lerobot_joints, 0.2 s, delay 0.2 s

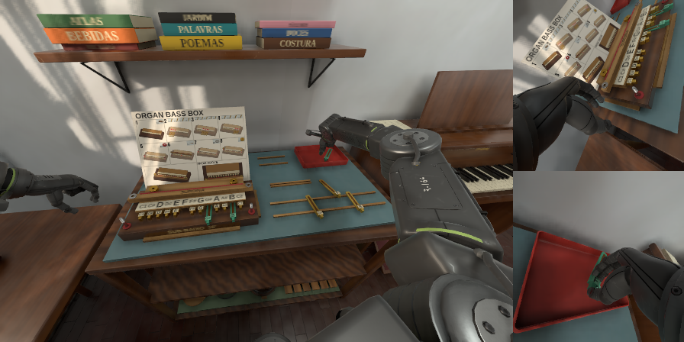R joints 98 55 -121 49 76 -48 57, 624 -590 73, 2 -3 -100, 65 -76 4, 19, tips 12 23 104, 20 54 105, 5 54 105, -8 36 47, -18 35 43. L joints 102 56 -103 80 118 -57 -36, 593 271 152, 0 0 -100, -60 80 0, 32, tips 12 -17 104, 20 -62 105, 5 -61 105, -8 -34 55, -18 -32 50. Torso joints 620. Base. Head -24 40. Camera 132 -35 520, 70 -31 -64, -41 -91 0
{"right_j1.pos": 97.9, "right_j2.pos": 54.5, "right_j3.pos": -120.7, "right_j4.pos": 49.2, "right_j5.pos": 76.3, "right_j6.pos": -48.5, "right_j7.pos": 57.2, "right_grip.pos": 23, "right_thumb_x.pos": 12.4, "right_thumb_y.pos": 22.8, "right_thumb_z.pos": 103.9, "right_index_x.pos": 19.7, "right_index_y.pos": 54.5, "right_index_z.pos": 104.8, "right_middle_x.pos": 4.6, "right_middle_y.pos": 54.2, "right_middle_z.pos": 105.0, "right_ring_x.pos": -8.1, "right_ring_y.pos": 36.0, "right_ring_z.pos": 47.2, "right_little_x.pos": -18.4, "right_little_y.pos": 35.4, "right_little_z.pos": 42.8, "left_j1.pos": 102.0, "left_j2.pos": 55.8, "left_j3.pos": -102.6, "left_j4.pos": 80.4, "left_j5.pos": 117.7, "left_j6.pos": -56.8, "left_j7.pos": -36.2, "left_grip.pos": 39, "left_thumb_x.pos": 12.3, "left_thumb_y.pos": -17.0, "left_thumb_z.pos": 104.3, "left_index_x.pos": 19.7, "left_index_y.pos": -61.5, "left_index_z.pos": 105.0, "left_middle_x.pos": 4.9, "left_middle_y.pos": -61.1, "left_middle_z.pos": 105.0, "left_ring_x.pos": -8.4, "left_ring_y.pos": -34.0, "left_ring_z.pos": 55.1, "left_little_x.pos": -18.0, "left_little_y.pos": -32.3, "left_little_z.pos": 49.7, "t1.pos": 620.2, "forward.pos": 0.0, "left.pos": 0.0, "turn_left.pos": 0.0, "pan.pos": -24.0, "tilt.pos": 40.0}

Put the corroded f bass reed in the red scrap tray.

{"right_j1.pos": 98.3, "right_j2.pos": 54.8, "right_j3.pos": -120.8, "right_j4.pos": 50.4, "right_j5.pos": 75.5, "right_j6.pos": -48.7, "right_j7.pos": 58.3, "right_grip.pos": 5, "right_thumb_x.pos": 13.2, "right_thumb_y.pos": 39.7, "right_thumb_z.pos": 98.4, "right_index_x.pos": 18.8, "right_index_y.pos": 46.7, "right_index_z.pos": 102.5, "right_middle_x.pos": 4.4, "right_middle_y.pos": 44.5, "right_middle_z.pos": 101.0, "right_ring_x.pos": -8.2, "right_ring_y.pos": 36.1, "right_ring_z.pos": 46.9, "right_little_x.pos": -18.1, "right_little_y.pos": 35.5, "right_little_z.pos": 42.9, "left_j1.pos": 102.0, "left_j2.pos": 55.8, "left_j3.pos": -102.6, "left_j4.pos": 80.4, "left_j5.pos": 117.7, "left_j6.pos": -56.8, "left_j7.pos": -36.2, "left_grip.pos": 39, "left_thumb_x.pos": 12.4, "left_thumb_y.pos": -16.8, "left_thumb_z.pos": 104.3, "left_index_x.pos": 19.7, "left_index_y.pos": -61.5, "left_index_z.pos": 105.0, "left_middle_x.pos": 4.9, "left_middle_y.pos": -60.4, "left_middle_z.pos": 104.9, "left_ring_x.pos": -8.5, "left_ring_y.pos": -34.0, "left_ring_z.pos": 55.2, "left_little_x.pos": -17.5, "left_little_y.pos": -32.4, "left_little_z.pos": 49.2, "t1.pos": 620.2, "forward.pos": 0.0, "left.pos": 0.1, "turn_left.pos": 0.0, "pan.pos": -23.9, "tilt.pos": 39.9}
